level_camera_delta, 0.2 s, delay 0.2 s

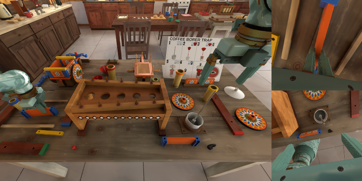R 269 220 265, 1 100 1, 100 -1 0, 110. L -502 502 352, -1 100 -1, -12 1 99, 9. Base. Head 0 45. Camera 549, 0 71 71, 100 0 0

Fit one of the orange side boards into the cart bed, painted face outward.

R500500500 L500480500501500501491 B500500500
